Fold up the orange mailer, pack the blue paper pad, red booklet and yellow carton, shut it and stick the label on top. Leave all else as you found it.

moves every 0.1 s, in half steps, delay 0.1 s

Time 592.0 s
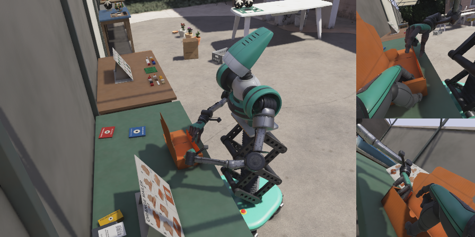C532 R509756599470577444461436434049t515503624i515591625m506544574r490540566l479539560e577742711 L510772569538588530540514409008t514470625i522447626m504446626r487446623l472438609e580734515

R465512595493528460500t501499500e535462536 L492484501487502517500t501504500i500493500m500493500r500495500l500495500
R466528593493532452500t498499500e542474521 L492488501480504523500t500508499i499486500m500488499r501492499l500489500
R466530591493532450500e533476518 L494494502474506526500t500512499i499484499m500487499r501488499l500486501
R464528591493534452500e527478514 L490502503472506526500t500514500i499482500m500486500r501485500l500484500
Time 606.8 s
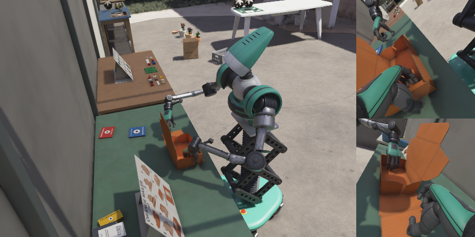C532 R470764646520594471472477407030t516516608i516577608m506544574r490540566l479539560e540728716 L504775571504600494533493406046t515484625i521426625m504421625r487422621l472420609e581732513

R489504519508452526500 Lm500494504
R489508521508452526500
R491518521508452524500
R493538515507462520500 Lm500494504
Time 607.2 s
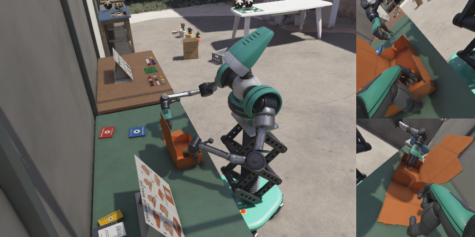C532 R469765651511598482510481402030t516516607i516578608m506544574r490540566l479539560e534726713 L504775571504600494533493406047t515484625i521422625m504422625r487422621l472420609e581732513

R496562506505480510500
R498564498502494504500
R500550496 Li501496500
R501528490
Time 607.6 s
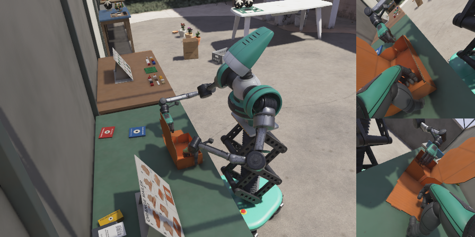C532 R468776653504599486529486405030t516516607i516578608m506544574r490540566l479539560e532728710 L504775571504600494533493406047t515484625i521422626m504422626r487422621l472420609e581732513

R503514484
R506508477 Lm500494503
R506508475500500498500 Li500498500
R505508482 Li500499500
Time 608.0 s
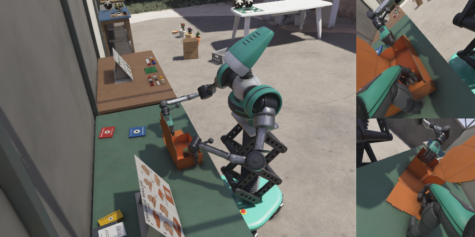C532 R468779651503599487529487405030t515516607i516578608m506544574r490540566l479539560e532729708 L504775571504600494533493406048t515484625i522420625m504422625r487422621l472420609e581732513

R505508484
Li500499500
Rt501503499
Li499500501
R502504494t500497508i499506509
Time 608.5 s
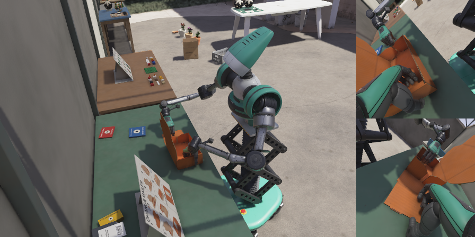C532 R469779650503599488529487405033t516513608i516578608m506544574r490540566l479539560e532729708 L504775571504600494533493406048t515484625i522421625m504423625r487422621l472420609e581732513

R498496506t500491515i499512517
R495478512t495490516i500509515 Li499501500
R497458508498504496500t498490511
R496456502495516490500t498492504i500502502 L506530494m501495503
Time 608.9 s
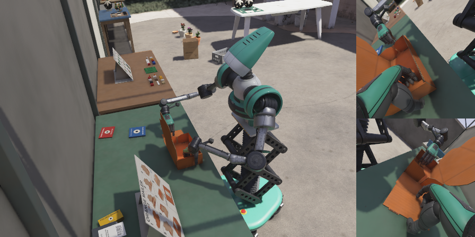C532 R469774651504599487529487405043t514509623i515590624m506544574r490540566l479539560e532728709 L504775571504600495534494406049t515484625i521419626m503421626r487422621l472420609e581732513

R497466492495532480500t504497501 Li500503500
R503484486492544474500t502497500 Li500503500
R503492484492548474500t501497500
R501496484492550474500 Li499504500
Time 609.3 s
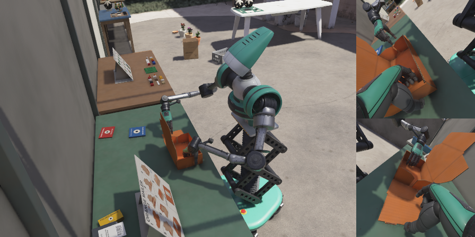C532 R469768649513597480502480402050t516503625i515592625m506544574r490540566l479539560e535728712 L504775571504600495533494406048t515484625i521421626m504422625r487422621l472420609e581732513

R501498486492550474500
R503498486492548474500
R503498486492548474500 Li499504500m501493503
R503498486494548474500e532498524
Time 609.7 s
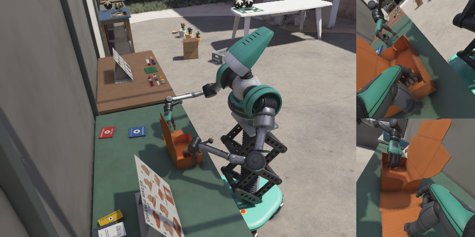C532 R471767646522592468463478410051t515502625i515592625m506544574r490540566l479539560e541730715 L504775571504600495533494406048t515484625i521421626m504423625r487422621l472420609e581732513

R503498486494548474500 Li499505500
R503496486492548474500
R505496486492550474500
R505498486492550474500
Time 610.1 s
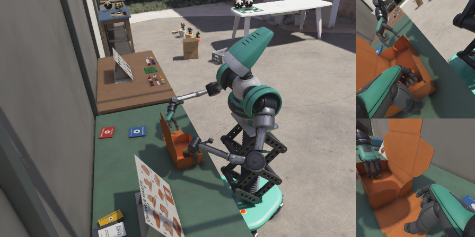C532 R472766643526585455430484430051t515502625i515592625m506544574r490540566l479539560e548730720 L504775571504600495533494406047t515484625i521421626m504423625r487422621l472420609e581732513

R507498483492548474500 Li499506499
R510502473492544476500 Lm501492502
R515508455494538478500
R518510439497526484500
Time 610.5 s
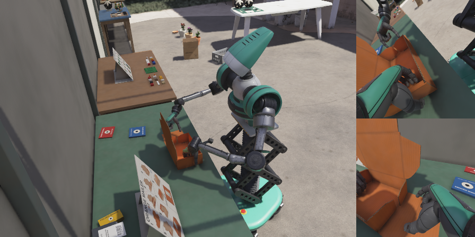C532 R474766637522578442409496459051t515502625i515592625m506544574r490540566l479539560e554729723 L504775571504600494533493406046t515484625i520425625m504422625r487422621l472420609e581732513

R519510432498512494500 Li500502500
R515508435
R514504441 Li501501501m500493504
R512502445
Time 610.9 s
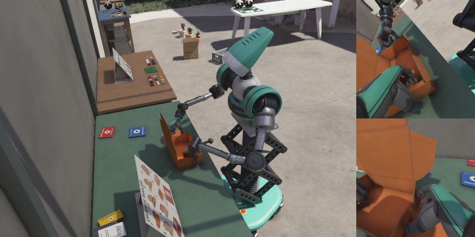C532 R478767624521577439406499467051t515502625i515592625m506544574r490540566l479539560e555734718 L504775571504600494534493406046t515484625i520424625m504422625r487422621l472420609e581732513

R510502445i500499500
R510502445t501505500i501494500m500500499r500500499l500500499 Li501500500
R508500447t501510500i501490500m500500497r500500497l501500497 Li501499500
R509500459t501511500i501490500
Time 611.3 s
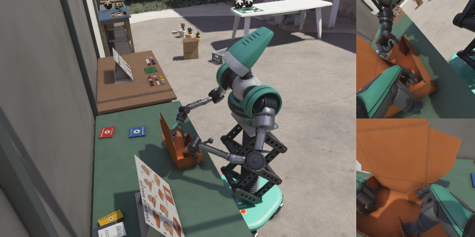C532 R480767613521577439406499467047t515504625i515588625m506544574r490540566l478539559e553739711 L504775571504600494534493406046t515484625i521425625m504422625r487422621l472420609e581732513

R508502477t500505500i500497500m500500497r500500497 Li501498501
R516502495t500498500i500503500m500500497r500500497l501500497
R527502508t500495500i500506500m500500497
R525502514t500494500i500506500m500500497r500501498l500501498 Li501497500
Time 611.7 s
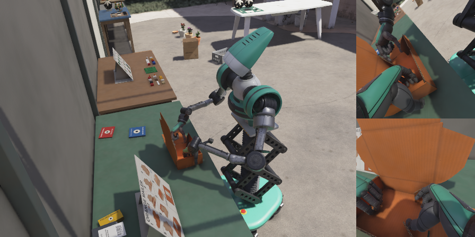C532 R484767609521577439406499467038t515511625i515583625m506544570r490540562l479539556e554742708 L504775571504600494533493406046t515484625i521424626m504422625r487422621l472420609e581732513

R511502515t500495500m500500499 Lm499494503
R491502521t500496500i500503500m500500501r500501501l500501501 Li500496500
R472502532t500496500i500503500m500500502l500500502
R465502539m500500503r500500502
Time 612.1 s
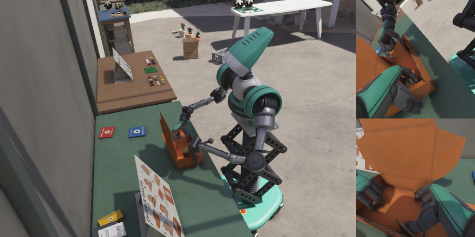C532 R485767613521577439406499467045t515506625i515588626m506544569r490541561l479540555e557740712 L504775571504600494533493406047t515484625i521424625m504421625r487422621l472420609e581732513

R465500539r500500502l500499502 Li500496500
R474500534m500500502
R482500527t500499500i500501500
R484496533m500500501r500500501l500500501 Lm500495504
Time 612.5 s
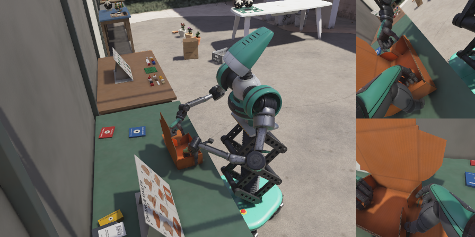C532 R479767621521576439406499467048t515504625i515589626m506544571r491541563l479539557e555736716 L504775571504600494533493406047t515484625i521423625m504421625r487422621l472420609e581732513

R481488547i500501500 Li500496501
R483486545t500498500i500502500m500500503r499500502l500500502
R492494523m500500502
R496500504
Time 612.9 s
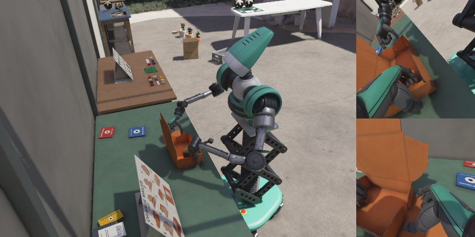C532 R477765630521577439406499467050t515503625i515591626m506544573r490541565l478539559e555731721 L504775571504600494533493406047t515484625i521423625m504422625r487422621l472420609e581732513

hold
Li500495500
R493500511502492504500t500501499i500495495
R484496529505476512500t500505495i500490487
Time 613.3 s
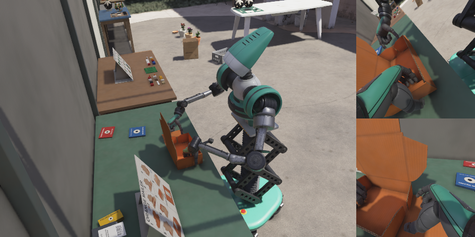C532 R477765630521577439406499466051t515502625i515591626m506544574r490541566l478539559e555731721 L504775571504600494533493406047t515484625i521422625m504422625r487422621l472420609e581732513

R481494537505464520500t500509488i501488483
R482496531506456524500t501511483i500497492
R485500521508452524500t500507488i500498495
R487502517508452524500t500506499i501494497m500500499l501500499 Li500498501
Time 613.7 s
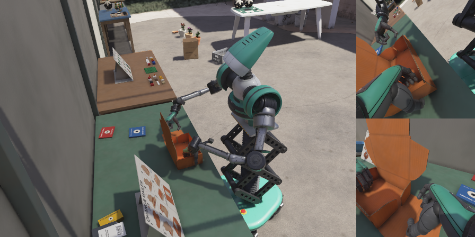C532 R474764638525582449420488441034t516513611i515580611m506544574r490541566l478539559e551727723 L504775571504600494533493406048t515484625i521421625m504422625r487422621l472420609e581732513

R489502519508452526500t499500500i500498497m500500501l501500500
R491502519508452526500t500504498i500497500m500500499 Li500498500m500495503
R489502519508452526500t500499496i500503500m500500501 Li500498500
R489502519508452526500i500502499
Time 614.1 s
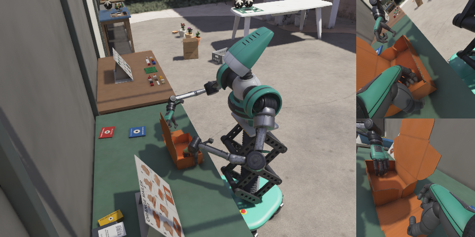C532 R472764643524590463449479417028t515517609i516576609m506544574r490541566l479539559e545728720 L504775571504600495533493406048t515484625i521421626m504422625r487422621l472420609e581732513

R489502519508452524500 Li500499500
R489502519510452523500
R489502519508452526500
R491502519508452526500
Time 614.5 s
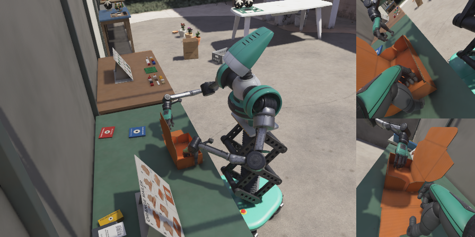C532 R470764648518595476486478403031t515515607i516579607m506544575r490541566l479539559e538727716 L504775571504600494533493406048t515484625i521421625m504422625r487422621l472420609e581732513

R491508519508452526500
R491520519508452524500 Li500500501
R493540515507462520500
R496560506505480510500
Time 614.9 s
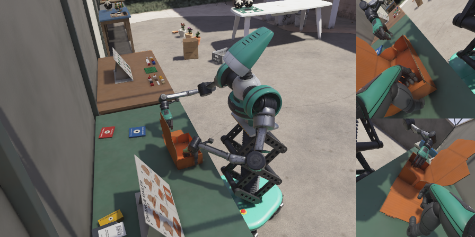C532 R468768653506599485524484404031t515515607i516579607m506544575r490541566l479539559e532725713 L504775571504600495533493406048t515484625i521421625m504422625r487422621l472420609e581732513

R498564500
R500550496
R501530490
R503512482500500502500 Li500501500
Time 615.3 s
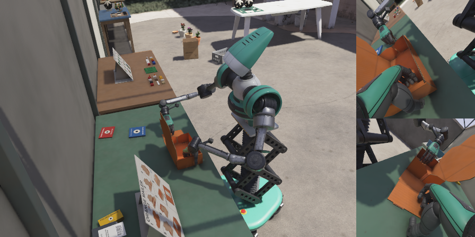C532 R468779653505599486529486405031t516515607i516579607m506544575r490541566l479539559e532728710 L504775571504600495533494406047t515484625i521422626m504422626r487422621l472420609e581732513

R506508477 Lm501495503
R506508477t500501500
R505508482
hold
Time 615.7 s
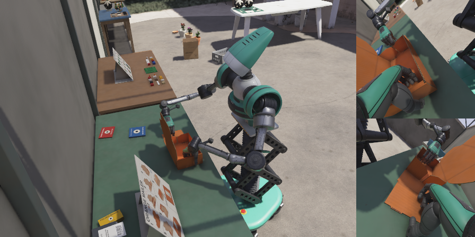C532 R469779650503599487529487405032t516514608i516579607m506544575r490541566l479539559e532729709 L504775571504600495533493406047t515484625i521422626m504423625r487422621l472420609e581732513

Rt500503499
Li500500499
Lm500493503
Rt500504499 Li499500500m500493503
Lm500493503
R503504490490500495500 Lm500492503
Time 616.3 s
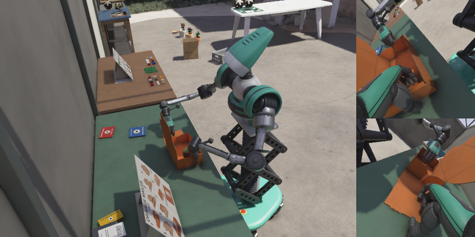C532 R469779650503599487529487405033t516514607i516579607m506544575r490541566l479539559e532729709 L504775571504600494533493406046t515484625i521423625m504423625r487422621l472420609e581732513

R503498492475500488500t500504498
R502492494463500485500t500505498
R502490494459498485500 Li500499501m501491503
R502486494459498485500
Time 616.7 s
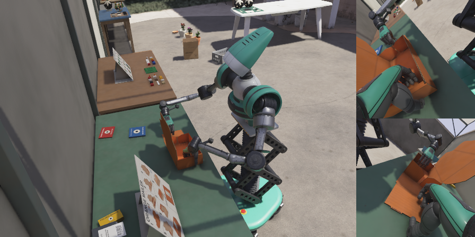C532 R469777650509596473528472408032t516514607i516579607m506544575r490541566l479539559e532730708 L504775571505600494533493406046t515484625i521423625m504424625r487422621l472420609e581732513

R501484492461500485500
R501482492461500485500t501504498 Lm500490503
R502476494461500485500
R503472490467500486500t501502499 Lt500498499i500497500m500489503
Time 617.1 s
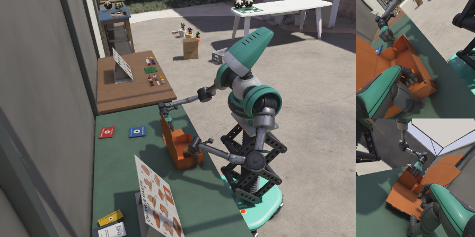C532 R469773650517583447524444421029t515517606i516579607m506544575r490541566l479539559e531732703 L504775571505600494533493406046t515485625i521424625m505424625r487422621l472420609e581732513

R505468484477500490500
R506468475485498493500t501500500 Li500496500
R508470471492498497500 Li500496501m499488503
R510474467496500496500t501498501 Lt500498500i500496501
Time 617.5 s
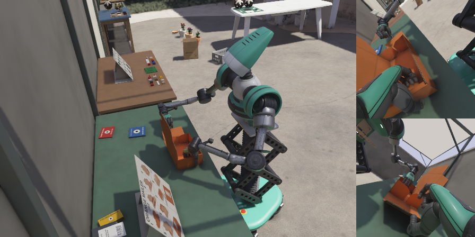C532 R470765648523571433521430432028t516519606i516579607m506544575r490541566l479539559e530733701 L504775571505600494533493406046t515485624i521424625m505423625r487422621l472420609e581732513

R508474469e513504509 Li500496501
R508474465t500498500
R509474463t500499500 Li500496501
R511470457 Lm499488503
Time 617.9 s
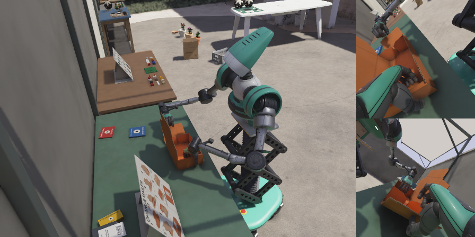C532 R472760641524570432520428433030t517517607i516579607m506544575r490541566l479539559e532734702 L504775571505600494533493406046t515484624i521423625m504423625r487422621l472420609e581732513

R513468453
R514464449502500502500t499499500 Li500495501
R516460443504500504500 Lt500499501m499488504
R520464436508500501500r501499501
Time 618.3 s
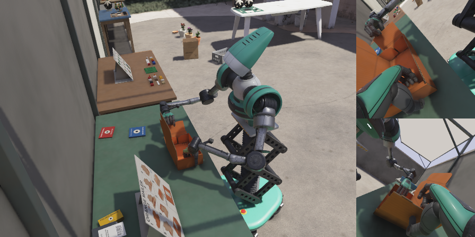C532 R476752631523570433520429432031t517515607i516579607m506544575r490541566l479539559e534736702 L504775571505600494533493406046t515484624i521423625m504423625r487422621l472420609e581732513

R519468432510502501500
R519476430510502503500t499502499e494498494 Li501495501
R521486428512500505500
R519500432514500505500t499504498r500499499
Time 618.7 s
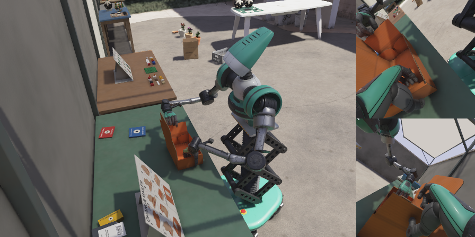C532 R480746618521576439522435427033t516513608i516579607m506544575r490541567l479539560e534736700 L504775571505600494533493406046t515484625i521423625m504423625r487422621l472420609e581732513

R520512436516500505500 Li501494501m499487503
R513512453512502505500
R504508478 Lt500499499
R498504494502500500500
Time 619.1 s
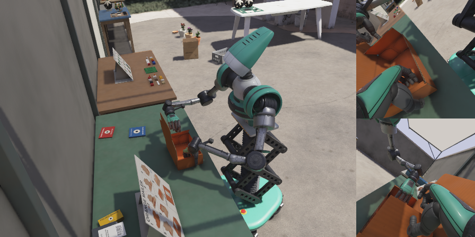C532 R485747605518584448524445420030t515517607i516579607m506544575r490540567l479539559e531736697 L504775571505600494533493406046t515484625i521423626m504422625r487422621l472420609e581732513

hold
hold
Rt501499500
R491500517494500498500 Lm498487503
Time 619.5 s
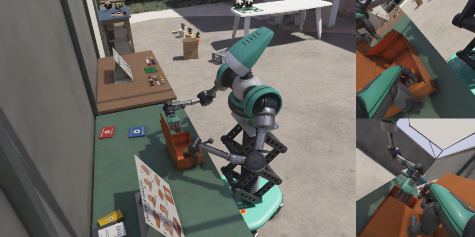C532 R485747605518584449525446420029t515517606i516579607m506544575r490540566l479539559e531736697 L504775571505600494533493406046t515484624i521423626m504422625r487422621l472420609e581732513

R479496550486500495500t501498500
R469498578479500491500 Li501494500
R462502593477500492500t500498500
R461508599479500491500 Lt500500501
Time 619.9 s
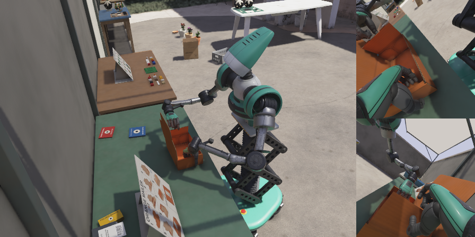C532 R482745614520579441523438425030t516516607i516579607m506544575r490540566l479539559e533736700 L504775570505600495533493406046t515484624i521423626m504422625r487422621l472420609e581732513

R459512603481500491500
R459514607
R461514607504498502500e484470527 Li502494501
R471522600521498507500t499500500e487462537
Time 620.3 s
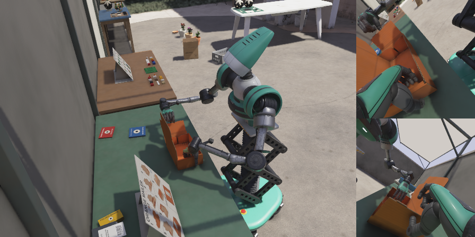C532 R474747635523569432519428433031t516515607i516579607m506544575r490540566l479539559e534734703 L504775571505600494533493406047t515484625i521423625m504422625r487422621l472420609e581732513

R483538595533500510500
R494554589541500513500 Lt500500499
R500562586547500517500
R500548564537500513500t501500500
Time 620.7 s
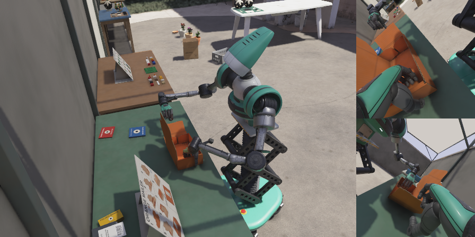C532 R471755657518583448524445420031t515515607i516579607m506544575r490540566l479539559e533727712 L504775571505600495533493406048t515484625i522421625m504422625r487422621l472420609e581732513

R498524530518498505500 Li500497501
hold
R496502498502500500500
Li499498500
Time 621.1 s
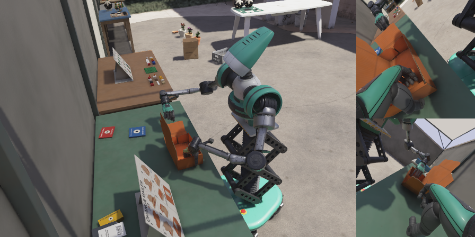C532 R471761666513592463527461412031t516515607i516579607m506544575r490540566l479539559e535725716 L504775571505600495533493406048t515484624i522421626m504422625r487422621l472420609e581732513

hold
R496502500t500500501i500501502 Lm499487503
Rt501496508i500506510m499501511r500499504l500499501 Lm500486503
Rt502487514i502516516m499509531r499501524l501498514 Li499499500
